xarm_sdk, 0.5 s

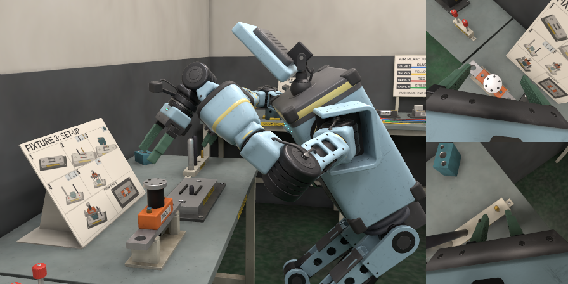R 459 -388 92, 46 -33 -82, -58 -82 1, 37. L 577 423 254, 59 20 -78, 33 -94 1, 110. Base. Camera 411 1386 490, 1 -98 -22, -100 -1 -1
right.set_servo_cartesian([458.5, -387.9, 92.0, 179.2, -34.5, -34.9])
right.set_gripper_position(283)
left.set_servo_cartesian([577.4, 423.5, 254.0, 179.4, -38.4, 19.6])
left.set_gripper_position(850)
base.move(0.0, 0.0, 0.0)

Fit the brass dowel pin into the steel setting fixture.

right.set_servo_cartesian([465.2, -393.0, 83.0, 179.2, -34.6, -34.9])
left.set_servo_cartesian([577.4, 423.4, 253.7, 179.4, -38.4, 19.6])
base.move(-0.1, 0.1, 0.0)
